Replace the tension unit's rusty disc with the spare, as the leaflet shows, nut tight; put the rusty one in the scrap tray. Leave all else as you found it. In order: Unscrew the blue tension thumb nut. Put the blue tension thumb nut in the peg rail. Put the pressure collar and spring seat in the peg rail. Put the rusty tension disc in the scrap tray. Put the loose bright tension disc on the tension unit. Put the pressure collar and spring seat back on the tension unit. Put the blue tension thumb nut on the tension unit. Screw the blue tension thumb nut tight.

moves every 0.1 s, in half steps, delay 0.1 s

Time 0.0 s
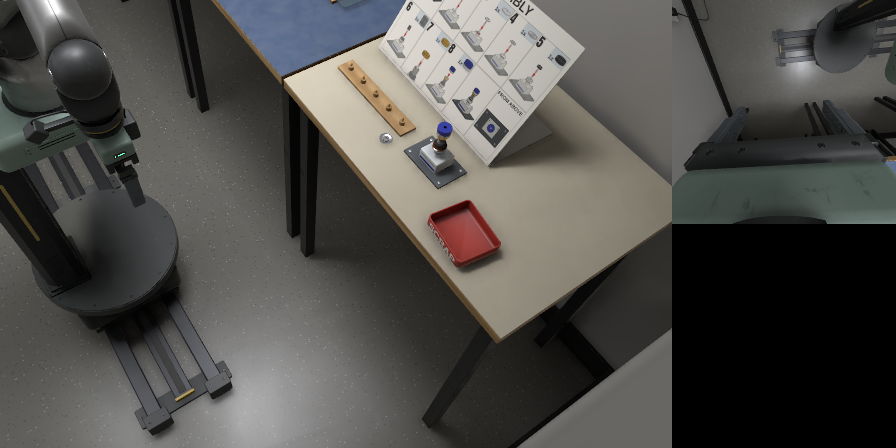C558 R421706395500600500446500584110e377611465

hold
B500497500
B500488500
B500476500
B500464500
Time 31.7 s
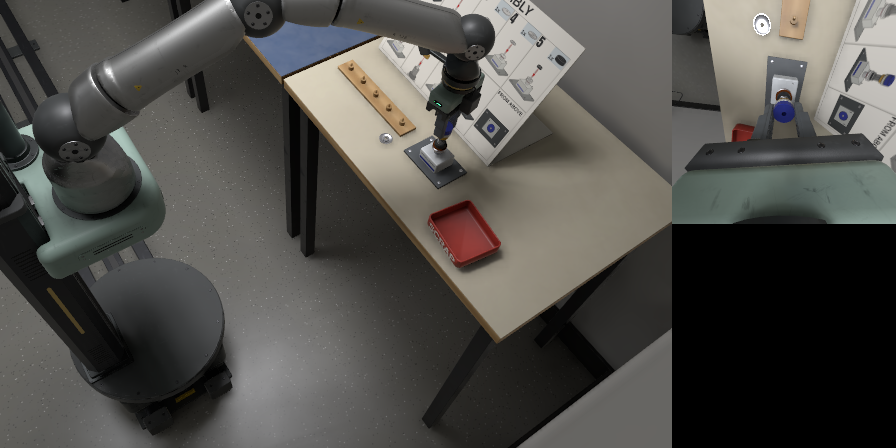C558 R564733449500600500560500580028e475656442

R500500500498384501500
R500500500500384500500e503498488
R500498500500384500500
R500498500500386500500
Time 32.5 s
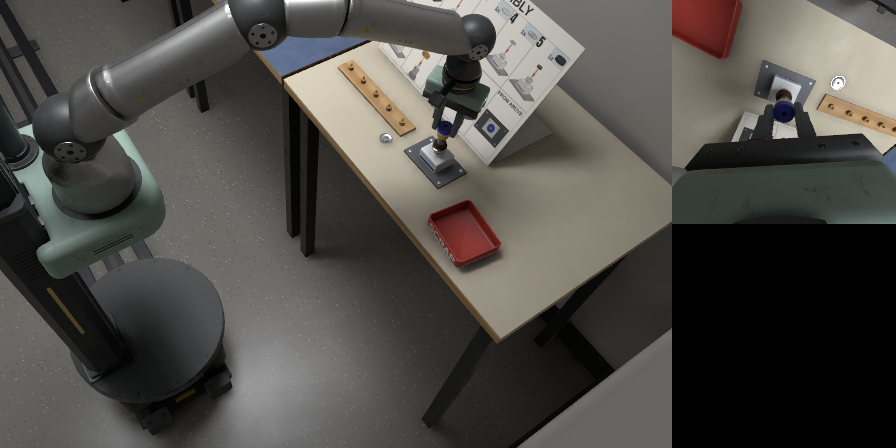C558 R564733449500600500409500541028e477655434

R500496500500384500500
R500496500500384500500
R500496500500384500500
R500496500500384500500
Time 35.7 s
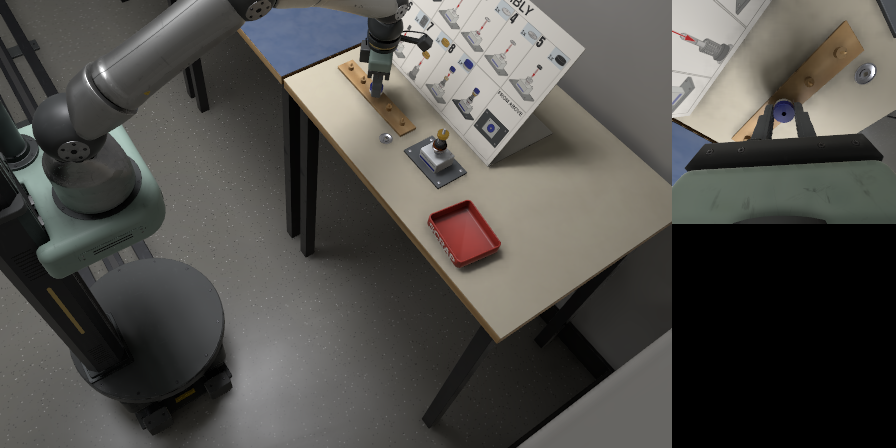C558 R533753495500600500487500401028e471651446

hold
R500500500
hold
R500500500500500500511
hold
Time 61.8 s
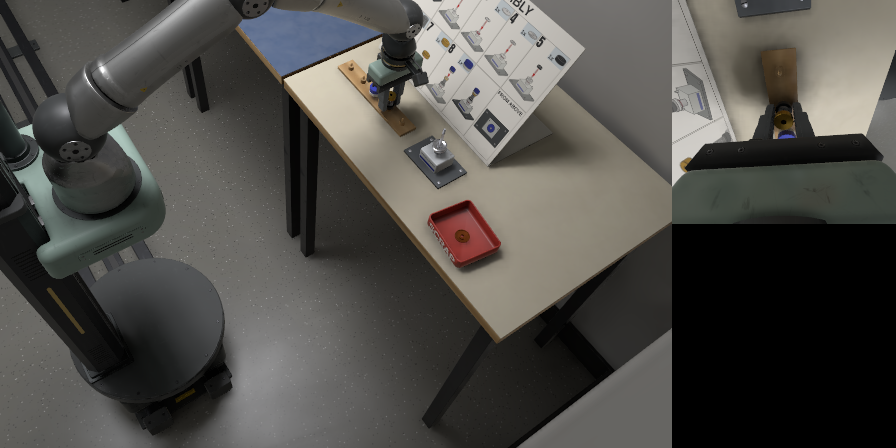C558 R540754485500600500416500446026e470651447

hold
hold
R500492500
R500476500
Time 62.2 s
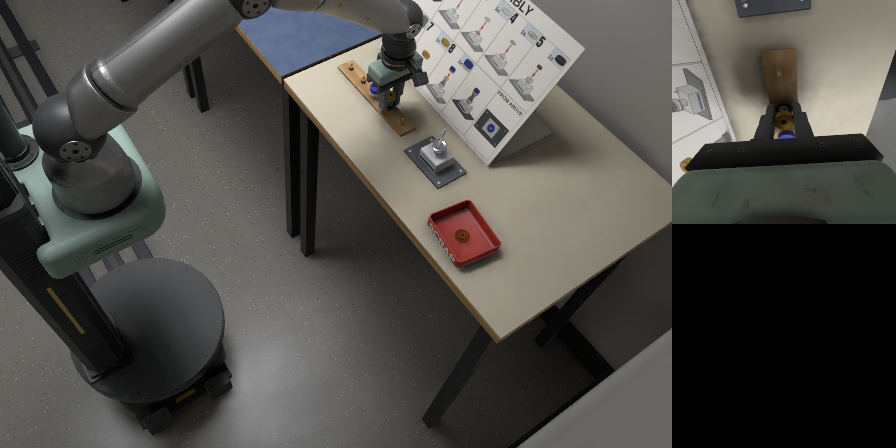C558 R540754485500600500416500445024e470651447

R504458494
R513440484
R524434465
R537438445
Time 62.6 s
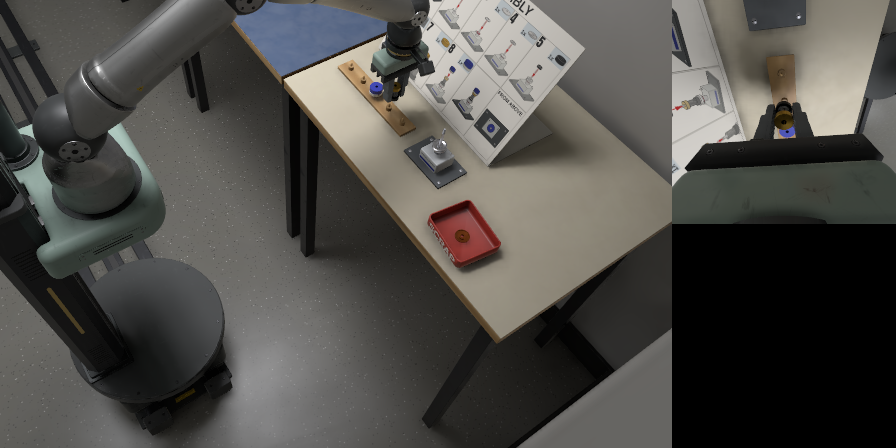C558 R542743482500600500416500446024e468648445

R549446426
R553456420
R554466418
R556474414
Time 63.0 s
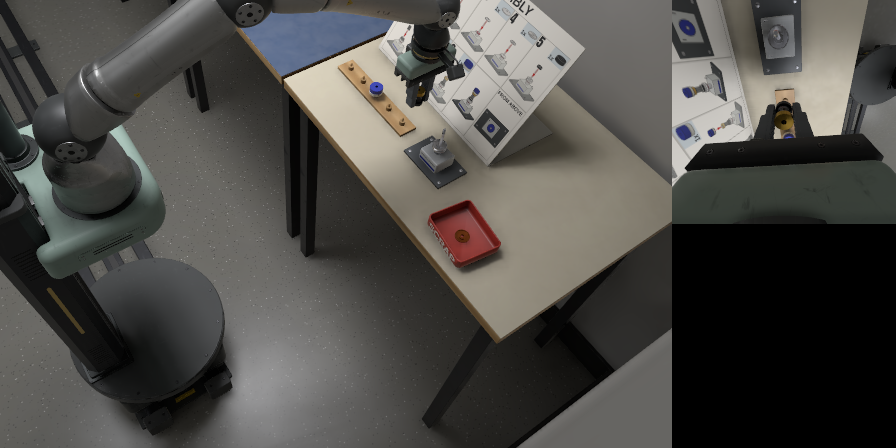C558 R553732466500600500416500446024e470647437

R551482421
R542494436
R528502459
R513508484
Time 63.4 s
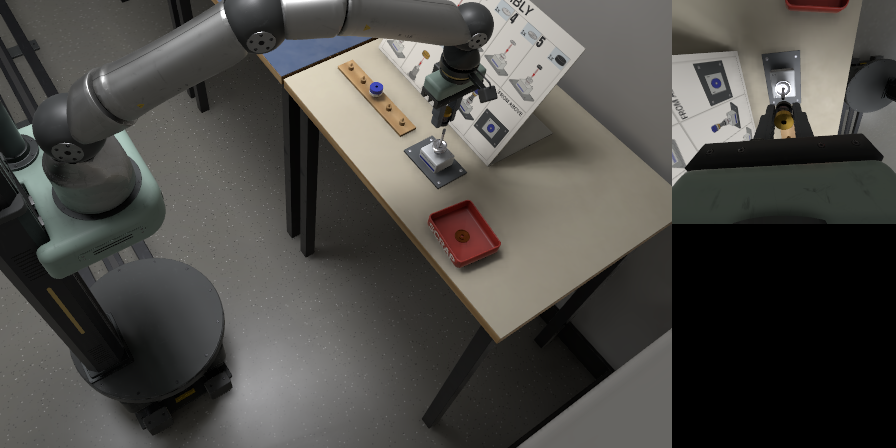C558 R563729450500600500416500446024e476653430

R501506497
hold
R500500500
hold
hold
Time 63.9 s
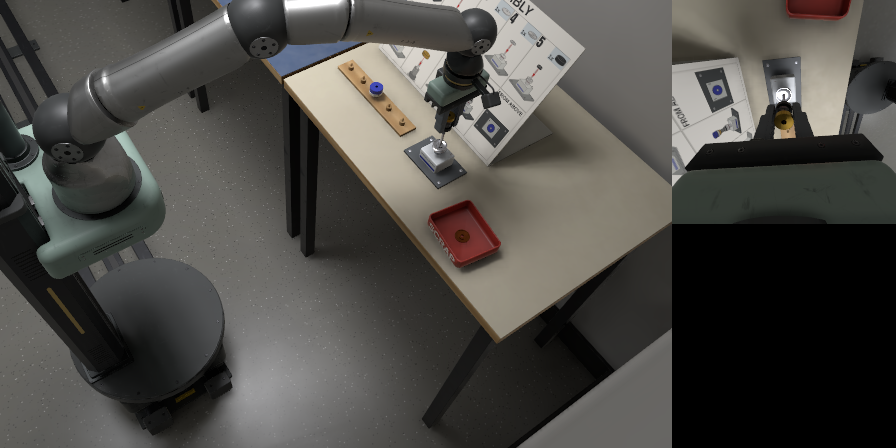C558 R564730449500600500416500445024e477654429

R500504500
R500510500
R500512500
R500512500
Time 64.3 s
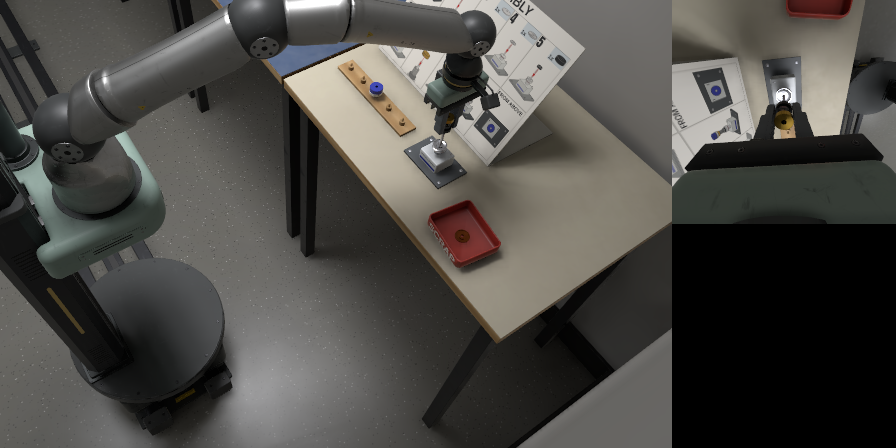C558 R564731449500600500416500445024e477654429

hold
R500502500
hold
hold
R500516500
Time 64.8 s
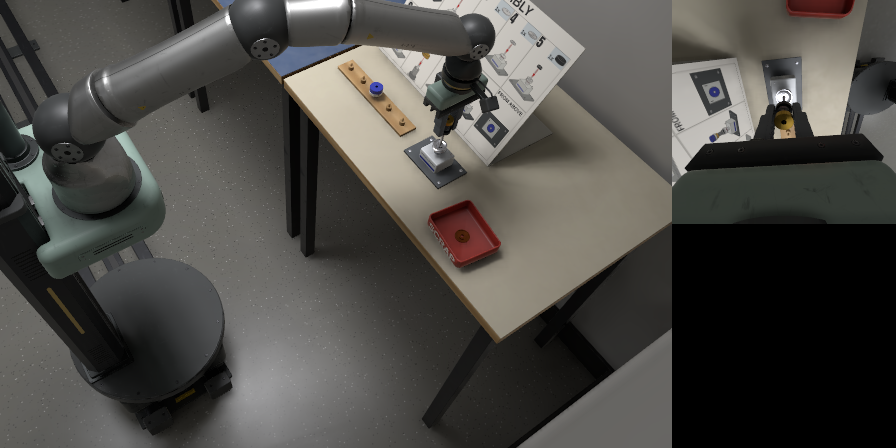C558 R564733449500600500416500446024e477655429

R500530500
R500532500
R500528500
R500526500
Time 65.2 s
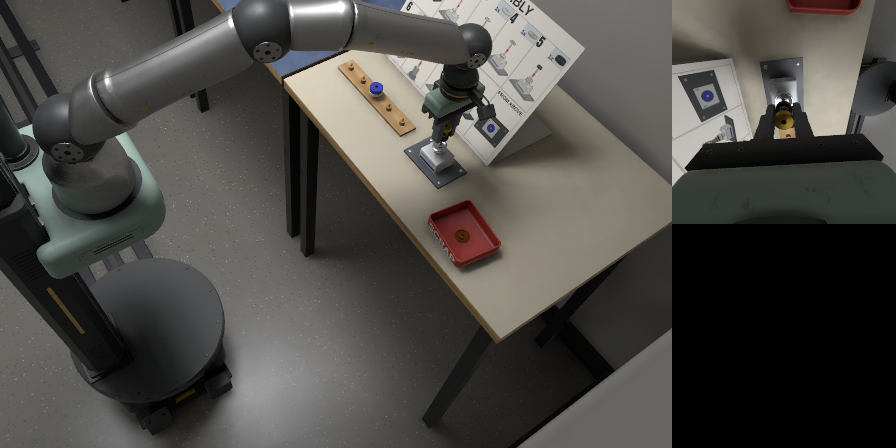C558 R564738449500600500416500445024e478656429

R500524500
R500518500
R500512500
hold
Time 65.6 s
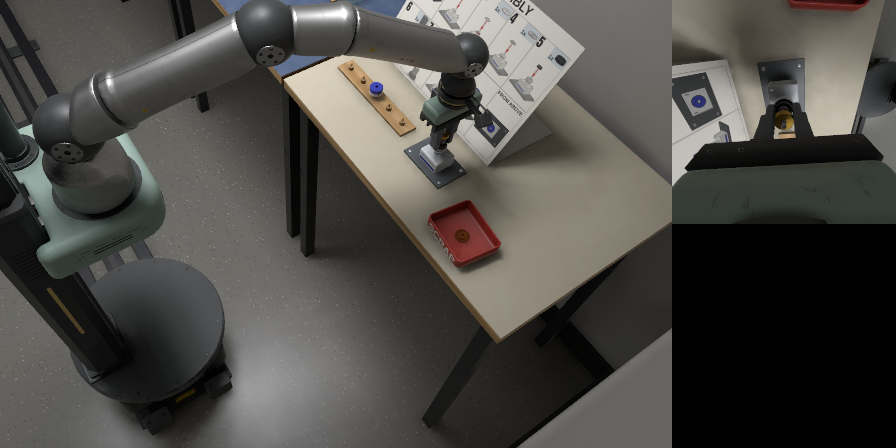C558 R564743449500600500416500445024e479658429

hold
hold
R500502500500500500520
hold
hold
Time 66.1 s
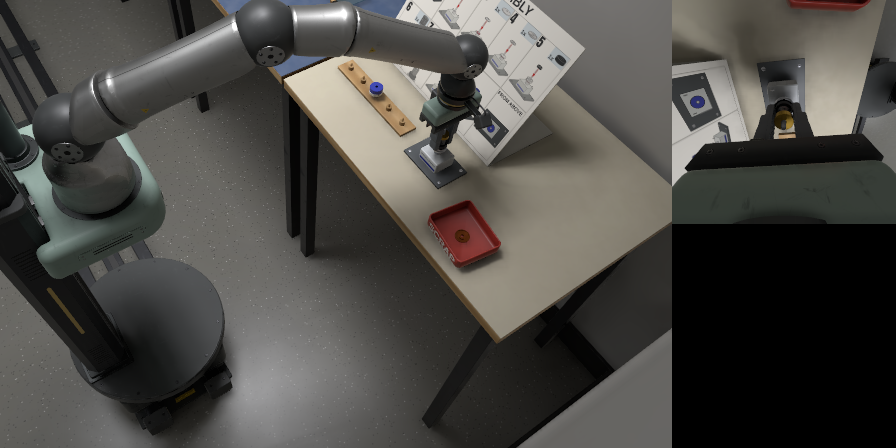C558 R564743449500600500416500445039e479658429

hold
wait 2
R500484500
R497472503500496500503
R483474525500478500500
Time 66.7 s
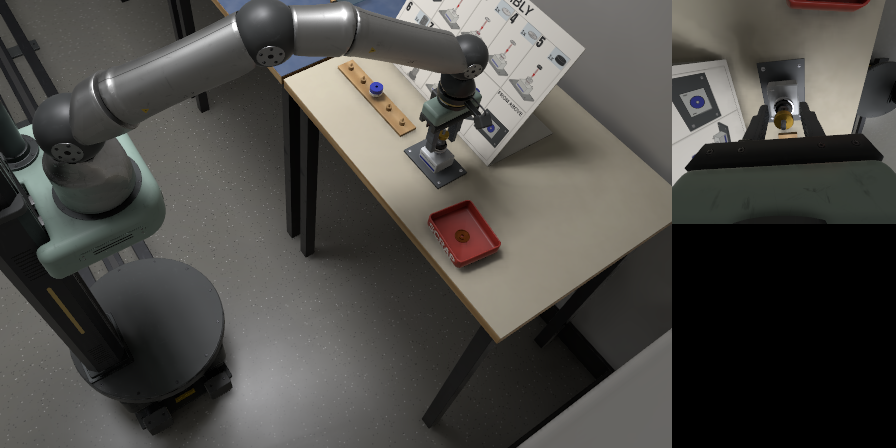C558 R564742449500600500416500445044e479658429

R467486549500460500500
R457496567500444500500
R450502576500434500500
R447506580498432501500
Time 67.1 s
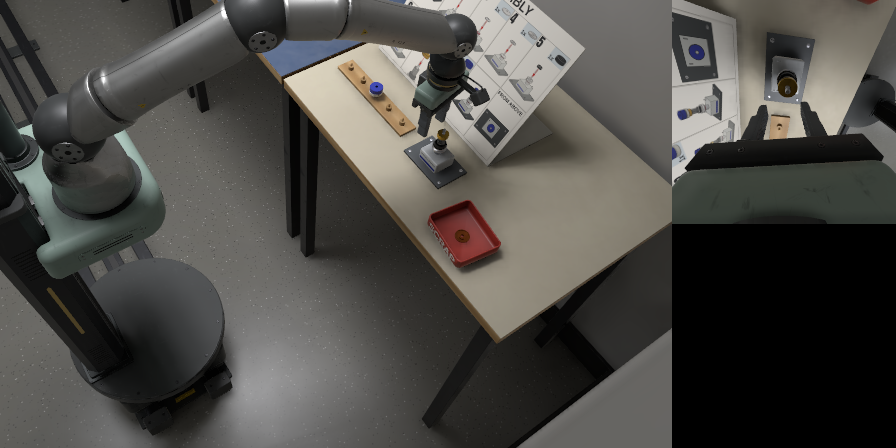C558 R557739459500600500435501424047e475652432

R447506580500432500500
R447510580501432502500
R449512579500434500500
R449518579500438500500
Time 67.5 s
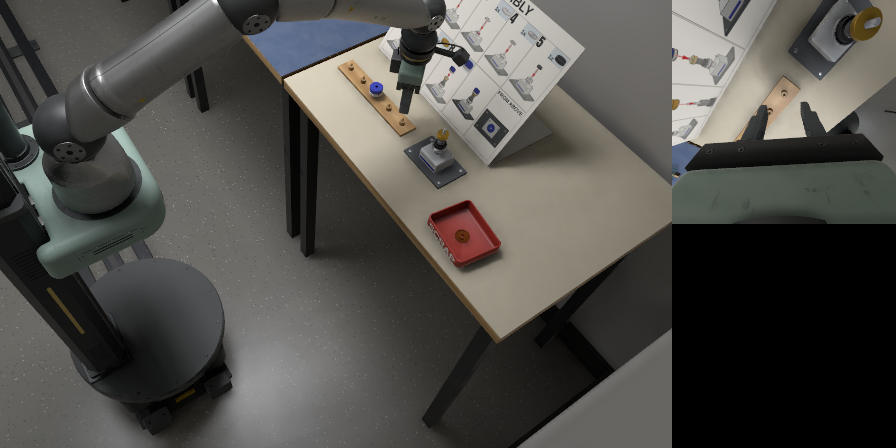C558 R545740476500600500483500402047e472648436

R449520574500446500500
R460526559500460500500
R473528542500472500500
R485522522501486502500
